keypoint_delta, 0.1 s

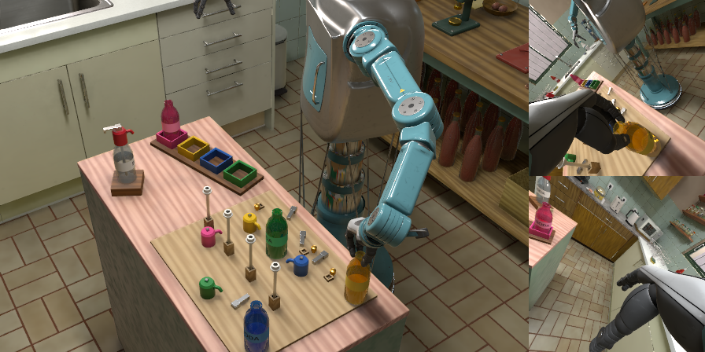R -165 973 2056, 0 100 0, -98 0 -20, 96, tips 15 -12 123, 21 106 124, 4 106 125. L 218 1071 1018, 0 100 0, 36 0 -93, 19, tips 15 -30 124, 24 -64 125, 6 -64 125. Base. Camera 2098, 0 63 77, 100 0 0

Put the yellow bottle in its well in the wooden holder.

R500500500 L500500500495500514505500486t500492498i500503499m500502499 B500500500
